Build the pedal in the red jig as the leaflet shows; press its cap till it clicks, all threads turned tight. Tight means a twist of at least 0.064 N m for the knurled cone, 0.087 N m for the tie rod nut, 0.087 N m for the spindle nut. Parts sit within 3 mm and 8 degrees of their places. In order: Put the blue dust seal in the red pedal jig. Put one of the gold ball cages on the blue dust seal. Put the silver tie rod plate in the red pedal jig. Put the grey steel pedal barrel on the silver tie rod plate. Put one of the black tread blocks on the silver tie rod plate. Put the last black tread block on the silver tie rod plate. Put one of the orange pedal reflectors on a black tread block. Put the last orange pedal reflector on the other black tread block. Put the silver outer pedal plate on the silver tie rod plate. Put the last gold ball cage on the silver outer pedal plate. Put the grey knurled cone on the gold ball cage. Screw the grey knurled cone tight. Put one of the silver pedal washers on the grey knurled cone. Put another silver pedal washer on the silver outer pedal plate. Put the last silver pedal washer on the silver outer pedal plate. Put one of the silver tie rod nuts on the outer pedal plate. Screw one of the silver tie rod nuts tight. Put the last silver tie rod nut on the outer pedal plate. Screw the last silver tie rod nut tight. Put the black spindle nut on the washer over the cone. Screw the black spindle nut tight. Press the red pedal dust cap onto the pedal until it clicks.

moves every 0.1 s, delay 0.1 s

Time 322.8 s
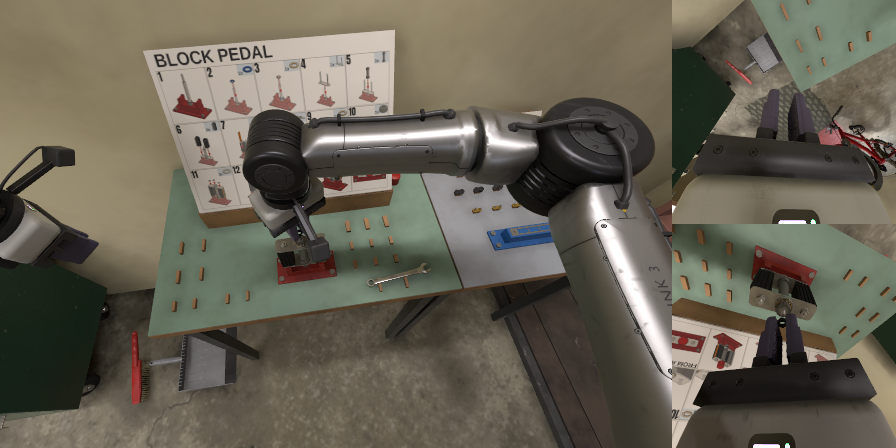C561 R482614310500600500422500438009e563565304 L402606297509598515584500446015e355560221 E492560

hold
hold
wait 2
R499505501501501500500
R499510501501505500500
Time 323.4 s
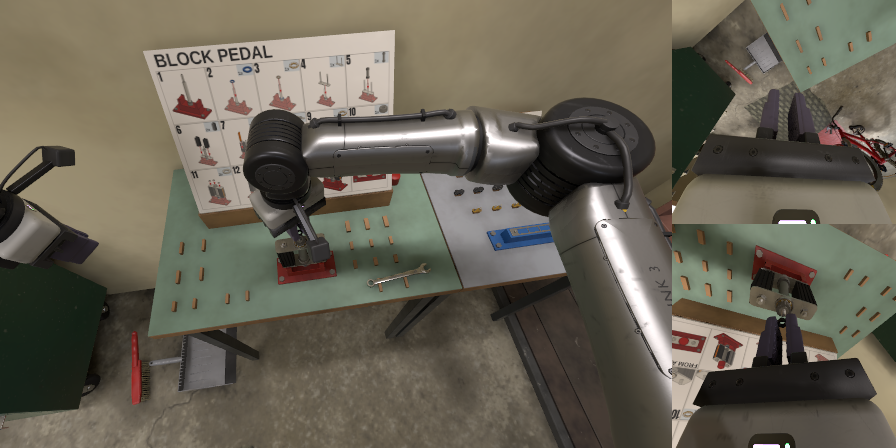C561 R482614310500600500421500438009e563565304 L402606297510598515584500446015e355560221 E492560

R500509500500514500500
R501505501500524500500
R502503502500530500500
R503503501500531500500e502498500
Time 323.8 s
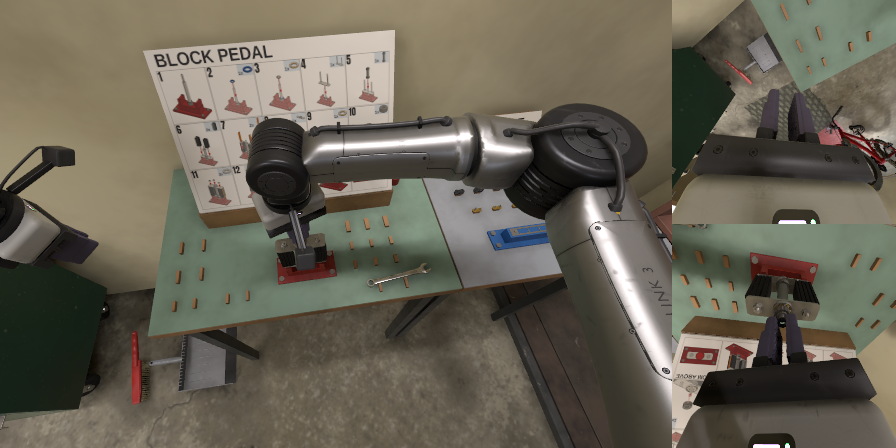C561 R482617310500600500409500459009e563567304 L402606297509598515584500446015e355560221 E492560

R502502501500527500500
R502502501501522500500
R501502500500513500500
hold
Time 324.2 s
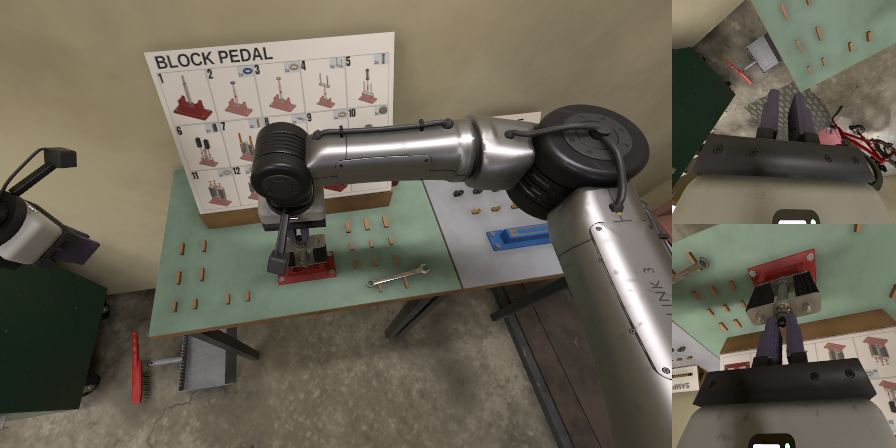C561 R483619311500600501400500495009e564567304 L402606297509598515584500446015e355561221 E492560

hold
R501501500501524500495
R503500500501549500500e502498500
R503500498500561500500
